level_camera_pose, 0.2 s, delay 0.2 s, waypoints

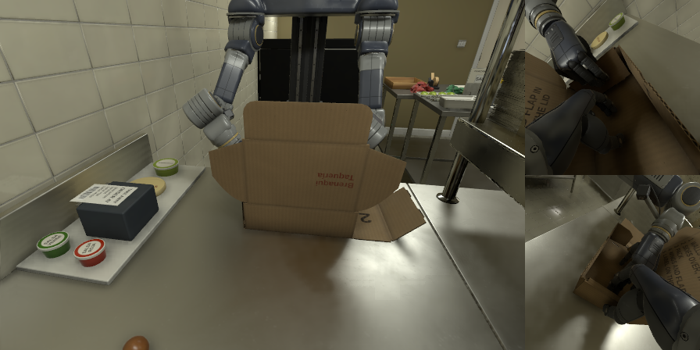R -19 354 589, -1 100 0, 99 1 -16, 21, tips 15 28 124, 23 64 125, 6 65 125, -10 44 66, -21 39 56. L 94 386 553, -1 100 -1, 100 1 -7, 43, tips 16 -19 124, 23 -77 126, 6 -77 125, -10 -40 66, -21 -39 60. Base. Camera 404, 0 46 89, 100 0 0
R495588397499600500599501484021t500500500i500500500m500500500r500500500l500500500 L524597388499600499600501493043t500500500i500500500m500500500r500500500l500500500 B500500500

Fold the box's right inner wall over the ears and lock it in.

R493588397500600500598500482004t502522494i499489497m500490497r500499497l500501499 L524600389501600500600499493047t498505501l500501500
